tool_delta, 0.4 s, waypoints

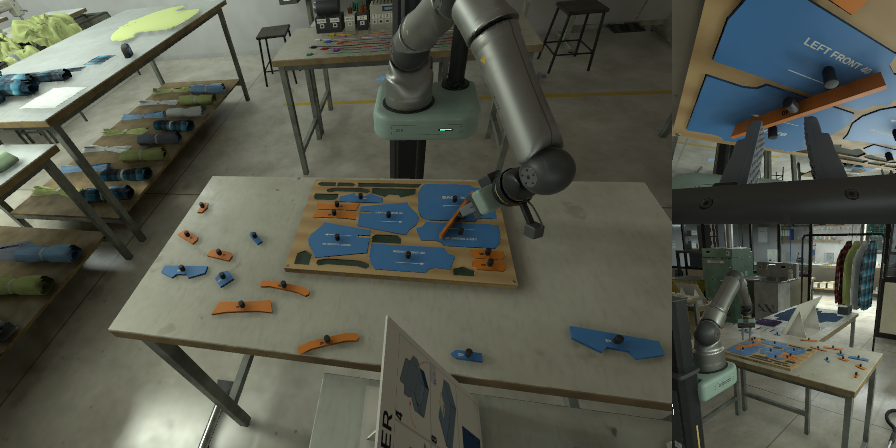R 244 548 562, -24 82 53, -91 0 -42, 33. Base. Camera 616, -9 71 70, 99 12 0

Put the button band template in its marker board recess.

R513493504466468465500 B500500500
